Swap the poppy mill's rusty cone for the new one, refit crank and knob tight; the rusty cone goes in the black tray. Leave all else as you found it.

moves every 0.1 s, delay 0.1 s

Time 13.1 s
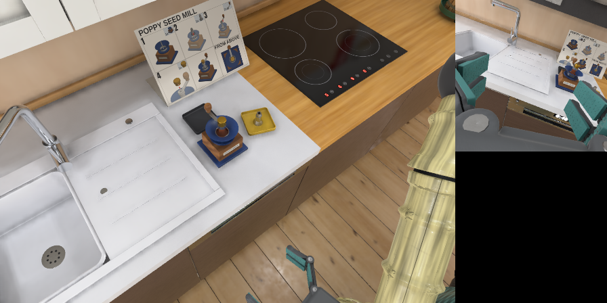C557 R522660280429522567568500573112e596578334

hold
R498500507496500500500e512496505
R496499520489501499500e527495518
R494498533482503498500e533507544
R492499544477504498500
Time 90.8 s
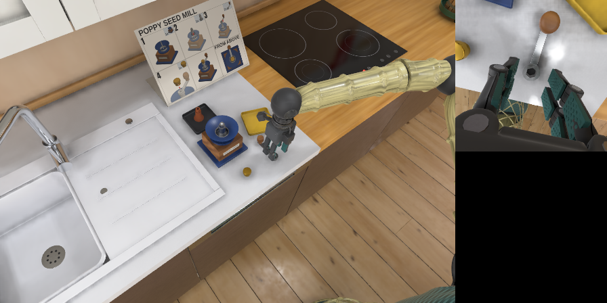C557 R540712392500600500580500560046e660644409

hold
R499506499
R500513500
R500514500
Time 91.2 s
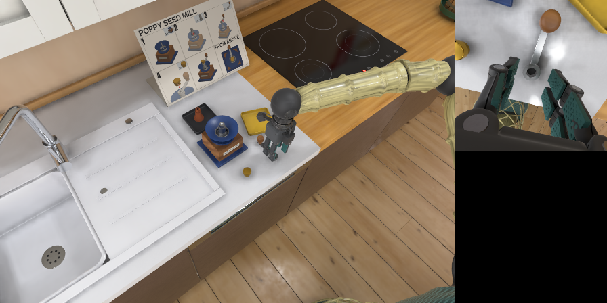C557 R540714392500600500580500560046e659645409

R500511500500501500500
R500510499
R500509499
R500505500
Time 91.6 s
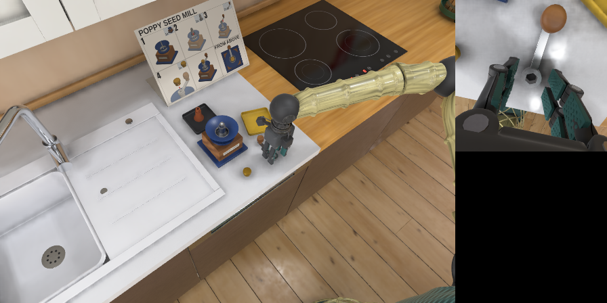C557 R541719392500600500580500560046e659647410

hold
hold
R500499499500500500460
R500500499500500500460
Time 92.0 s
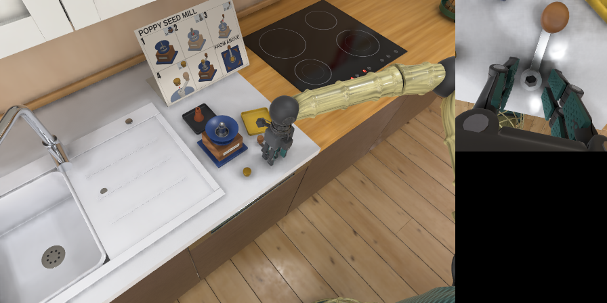C557 R541720392500600500580500560046e659647410

R500500500500500500460
R500500500500500500474
hold
hold
hold
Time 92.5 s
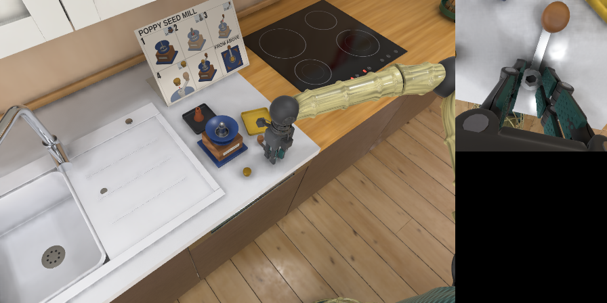C557 R541720392500600500580500560026e659647410

hold
R499492499
R499481499
R495466501501498500500
R490456502501497500500e494487496
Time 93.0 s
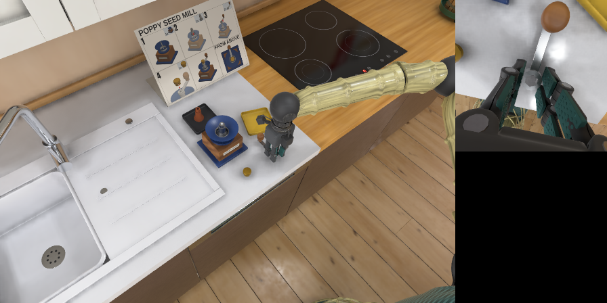C557 R540712393500600500580500560026e659644409

R481454503501497501500e485484495
R472457506501497501500e477480493
R466460508501496500500e469480492
R461465508501496500500e465484492
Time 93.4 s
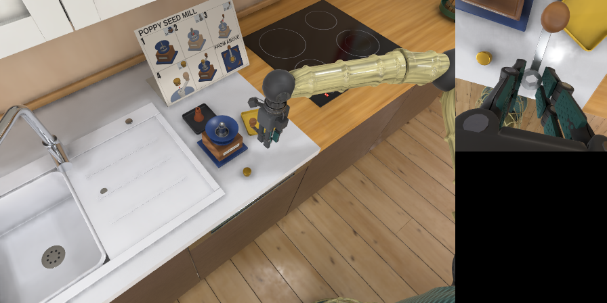C557 R529693395499600501576500565026e650636406

R458471509501497501500e462487492
R455476510502497501500
R453481511502497501500
R452486511502497502500
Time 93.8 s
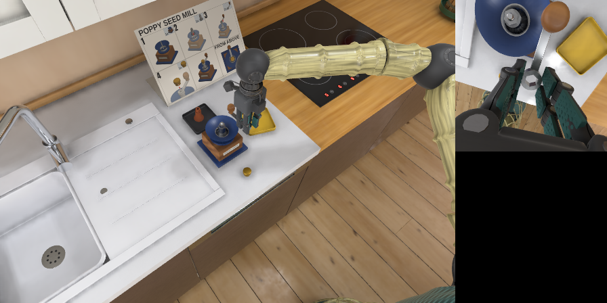C557 R513683399499600502574500568026e636632403

R457493510502497502500
R466501508
R480508505501499501500
R492510502501499501500
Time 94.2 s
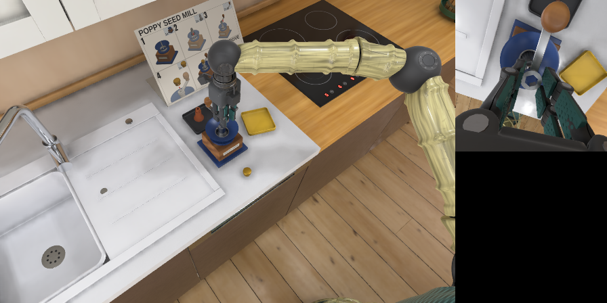C557 R495682403498600503571500570026e617631398

R499507500
hold
hold
hold
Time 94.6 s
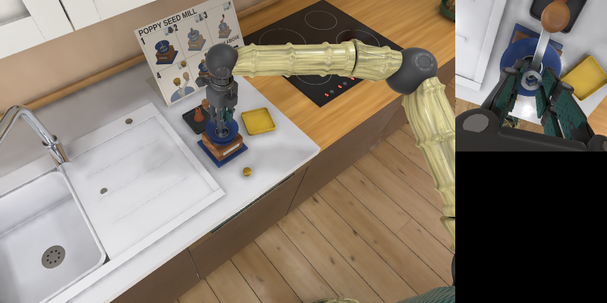C557 R495684403497600503571500571026e617632398

R500502500
R500505500
R500508499
R500508499
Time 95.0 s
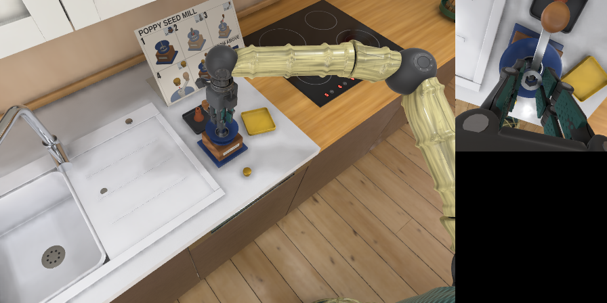C557 R495686403497600503571500571026e617632399

R499505499
hold
R500503499
R501503499
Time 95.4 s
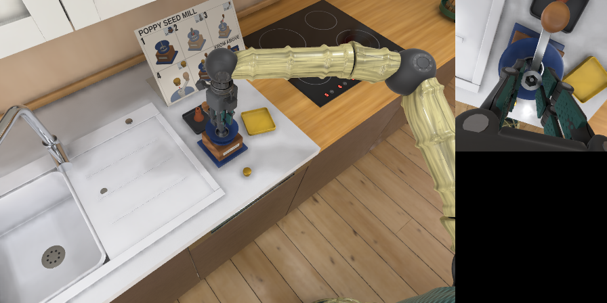C557 R495687403497600503571500571026e617633399

R501503500
R500503501
hold
R499503501
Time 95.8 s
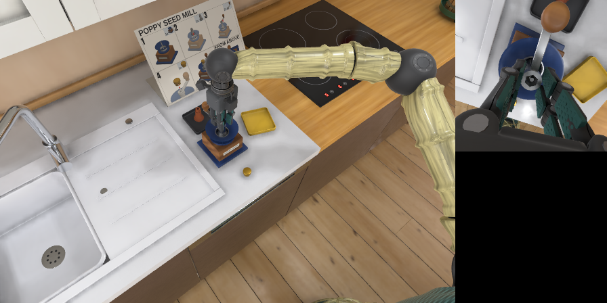C557 R495687403497600503571500571026e617633399

R499503500
R499503499
R499504499
R500504500
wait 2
R500503500
R500502501
hold
R500502500
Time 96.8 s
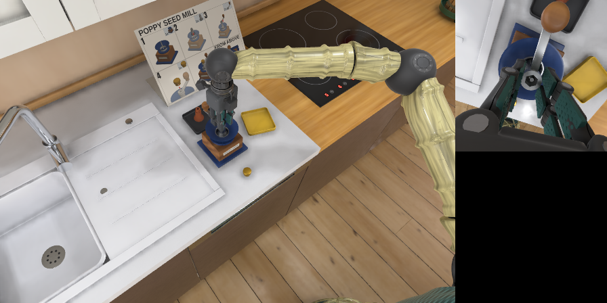C557 R495687403497600503571500571026e617633399

hold
R501502501
R500502501
hold
R499501500
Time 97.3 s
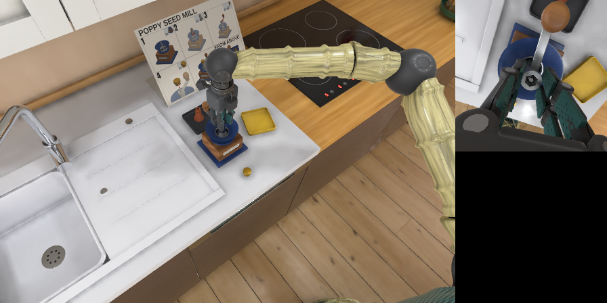C557 R495687403497600503571500571026e617633399

R499499499
hold
R500499499
R501499499
